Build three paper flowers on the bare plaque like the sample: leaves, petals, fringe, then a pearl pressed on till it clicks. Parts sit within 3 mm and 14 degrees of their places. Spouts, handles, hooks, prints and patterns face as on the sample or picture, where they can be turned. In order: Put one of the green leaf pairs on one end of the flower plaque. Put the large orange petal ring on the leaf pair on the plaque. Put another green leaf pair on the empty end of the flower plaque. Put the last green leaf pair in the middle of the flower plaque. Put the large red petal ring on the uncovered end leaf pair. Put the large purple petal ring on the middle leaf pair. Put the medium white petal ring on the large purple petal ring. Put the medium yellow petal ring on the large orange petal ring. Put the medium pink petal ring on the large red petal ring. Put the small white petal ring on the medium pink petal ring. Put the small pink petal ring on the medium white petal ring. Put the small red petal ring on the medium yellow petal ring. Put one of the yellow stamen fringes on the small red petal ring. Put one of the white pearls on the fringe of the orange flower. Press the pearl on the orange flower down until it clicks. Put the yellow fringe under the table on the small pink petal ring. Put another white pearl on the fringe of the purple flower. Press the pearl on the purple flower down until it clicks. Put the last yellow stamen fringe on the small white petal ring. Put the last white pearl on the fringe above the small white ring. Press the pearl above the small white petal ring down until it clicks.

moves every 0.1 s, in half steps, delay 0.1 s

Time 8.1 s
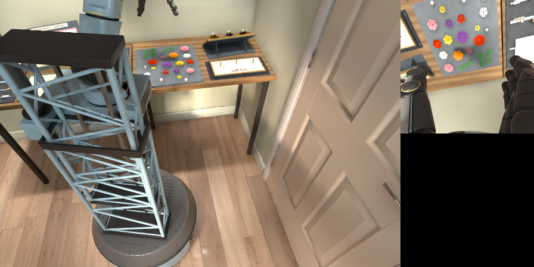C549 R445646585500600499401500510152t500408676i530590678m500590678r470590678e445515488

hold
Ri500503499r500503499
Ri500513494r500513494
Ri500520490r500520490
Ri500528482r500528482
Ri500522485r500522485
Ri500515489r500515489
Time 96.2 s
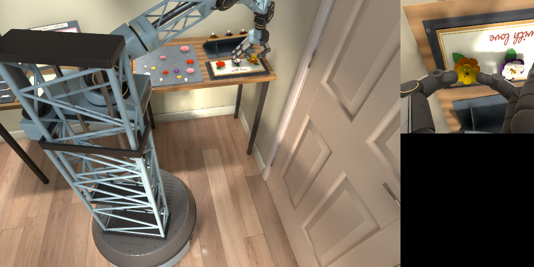C549 R577709580497600500400497498031t500471658i530622660m500526660r470618663e519587496

R500514498
hold
hold
hold
hold
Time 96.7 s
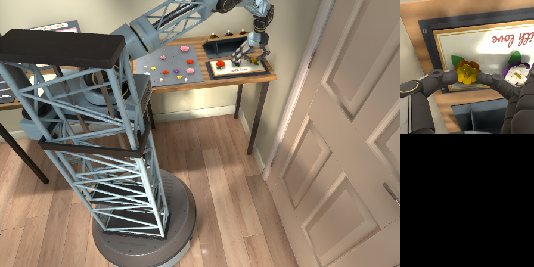C549 R577713579497600500400497498031t500471658i530622660m500526660r470618663e520589497

hold
Rr500504497
R500500500i500501500r500501499
Rm500501500r500499500
Rt500499500r500499501
Rt500498500m500502500r500497502
Rm500502500r500497503
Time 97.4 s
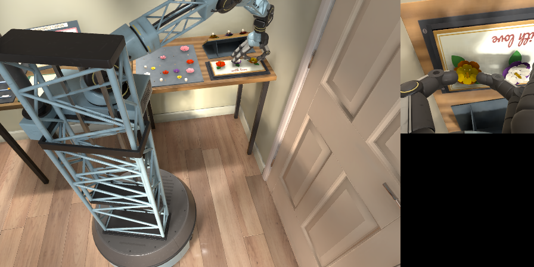C549 R577713579497600500400497498032t500471658i530622659m500527660r470618662e520589497

Rt500496500m500504500r500501499
Rt500495500i500501499m500505500r500505496
Ri500502498r500506494
Rr500505495
Rr500504497
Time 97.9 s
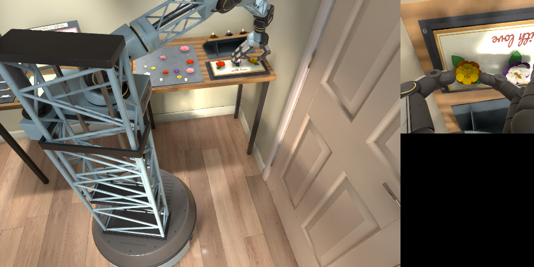C549 R577713579497600500400497498041t500467658i530623659m500531660r470620661e520589497

hold
R500498500
R500486500
R494472499
R472456495500504500500
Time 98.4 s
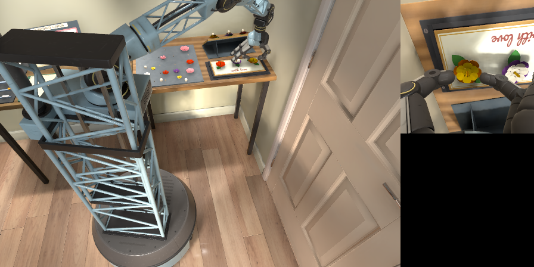C549 R577711579497600500400497498044t500465658i530624657m500533660r470624657e520588496

R445450488500508500500
R411460482500518500500
R388482475500526500500
R378494474500528500500
R378498474500528502500
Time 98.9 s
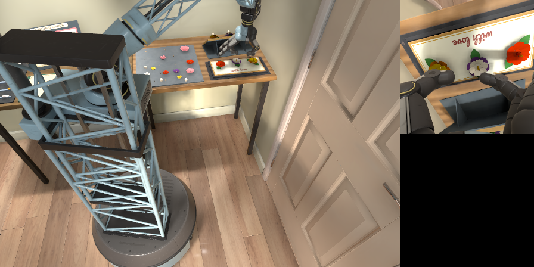C549 R559702576498600501401498510044t500465658i530624657m500533660r470624657e512568493

R376498474500528502500
R376500474498530500500
R378498474498530500500
R378498474498528502500
R378500474498528502500
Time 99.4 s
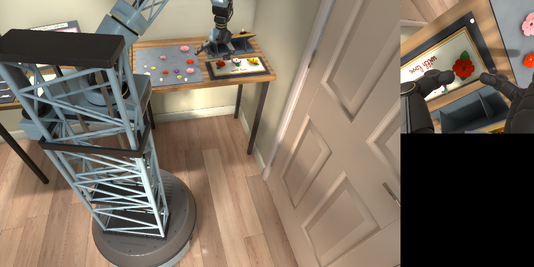C549 R522702568499600501408499540044t500465658i530624657m500533660r470624657e495548496

R378500476498528500500
R380506476498528500500
R390514477500526500500
R417532483500518502500
R443542487498512502500
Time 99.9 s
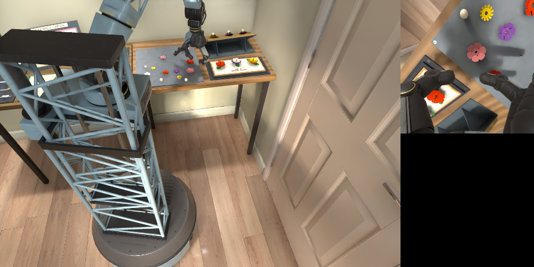C549 R491704561500600501422500562044t500465658i530624657m500533660r470624657e475537502

R471540493
R490528499
R498514500
hold
hold
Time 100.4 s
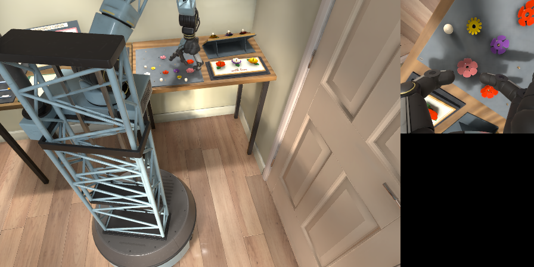C549 R486712560500600500424500565044t500465658i530624657m500533660r470624657e472540508

hold
R500510500
R498520498
R498524498
R498522500
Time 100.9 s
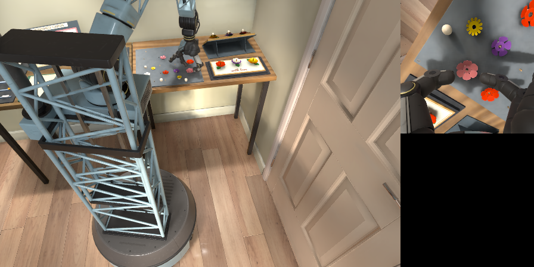C549 R485714560500600500424500565044t500465658i530624657m500533660r470624657e473542510

R500516500
R500508500
R500502500
hold
hold
hold
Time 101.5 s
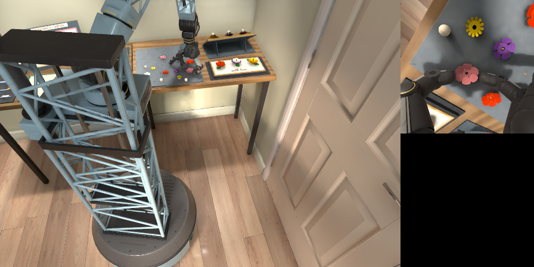C549 R485718560500600500424500565044t500465658i530624657m500533660r470624657e473544512

R500500498t500503500m500498500
Rt500506500m500495500
hold
Rt500501500m500499500
Rt500500499i500498502m500499500r500498501
Ri500501500m500499500r500500499
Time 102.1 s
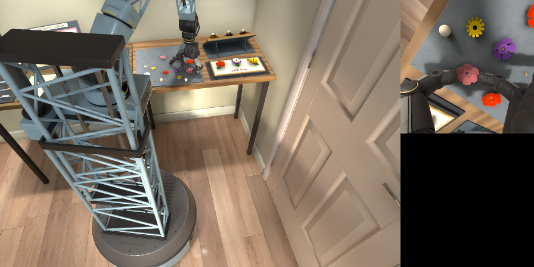C549 R485718560500600500424500565036t500470658i530624657m500529660r470624657e473544512

Ri500500501r500500499
Ri500498502r500499501
Rt500501500i500500499m500499500r500502499
Ri500500499r500501500
Ri500499501m500499500r500498502
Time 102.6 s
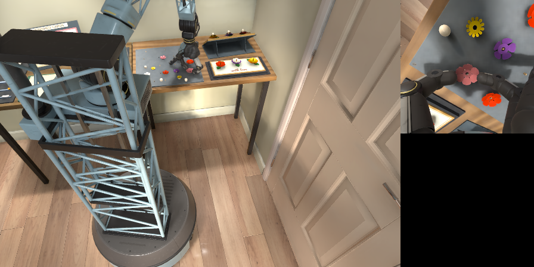C549 R485718560500600500424500565035t500470657i530624658m500528660r470623658e473544512

Rm500499500r500495504
Ri500505496r500500499
Ri500502498m500499500r500499500
Rr500499501
Ri500499501r500499502
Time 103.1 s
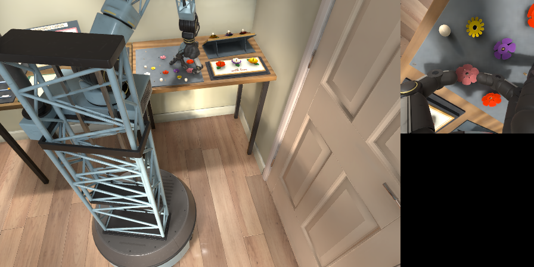C549 R485718560500600500424500565033t500470657i530622660m500527660r470622659e473544512

R500494500t500501500r500498502
R500484500m500499500r500497503
R500468500m500499500r500498502
R506456503r500498501
R531442512500494500500m500499500r500501499
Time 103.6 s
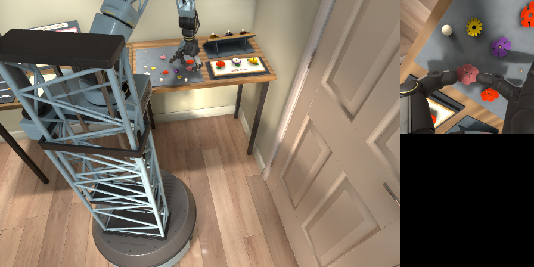C549 R485713560500600500424500565032t500471657i530621660m500526660r470620662e473542510

R560436525500486500500t500501500
R591454534500478500500r500499500
R608480542500474500500r500498501
R614496545500474500500r500499501
R608502542500474500500r500502499
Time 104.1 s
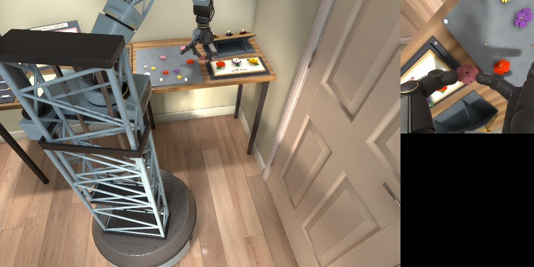C549 R503702567500600500415500553031t500471658i530621660m500525660r470618662e482540501

R591504534500478500500i500501499
R573506528500482498500r500501499
R548506520502490498500r500501499
R525506511502496498500i500502498
R512504503
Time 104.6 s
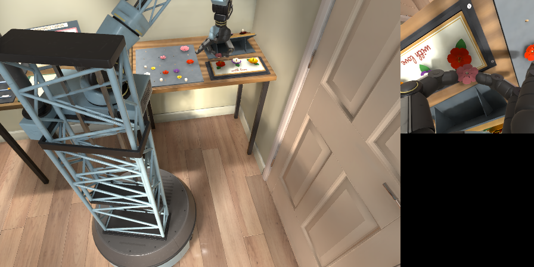C549 R527703576500600500407500536031t500471658i530620661m500525660r470620661e496552500

Rm500501500r500501499
hold
R498500500r500501499
hold
hold
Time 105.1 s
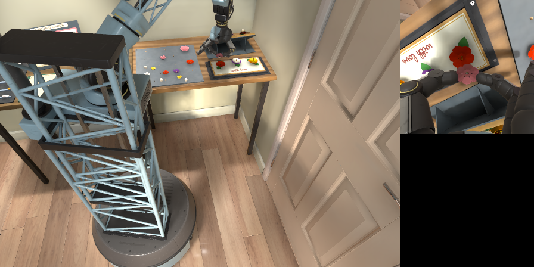C549 R527704576500600500407500536031t500471658i530619662m500526660r470621660e496553500

R504502486
R507506477
R507510475
R506512481
R503512488
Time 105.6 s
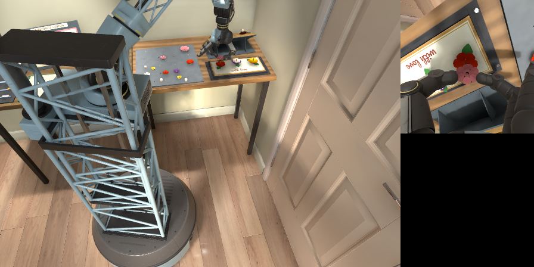C549 R529705572500600500407500536031t500471658i530619662m500526660r470621660e497552499

R501512494
R500512498
R500512500
R500514500
R500516500
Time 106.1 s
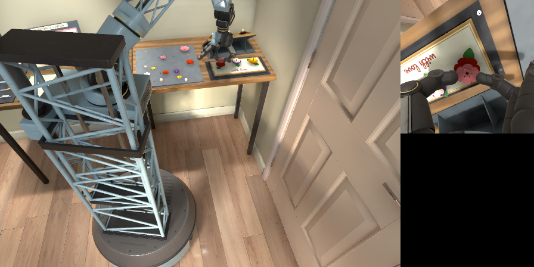C549 R529709571500600500407500536031t500471658i530619662m500526660r470621660e498554499

R500516500
R498516500
R498512500
R498508500
R500502500
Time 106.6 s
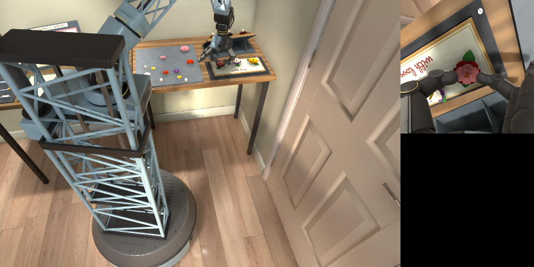C549 R529713571500600500407500536031t500471658i530619662m500526660r470621660e499556500

hold
Rm500499500
hold
Ri500505496
Rt500499500m500501500r500501499
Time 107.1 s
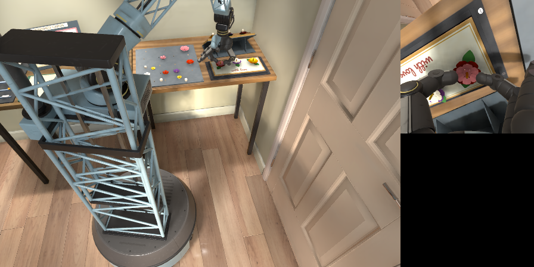C549 R529713571500600500407500536031t500471658i530619662m500526660r470621660e499557500

Rt500496500i500505496m500504500r500502498
Rt500494500m500506500r500503498
Rm500506500
Ri500501499
Ri500502498
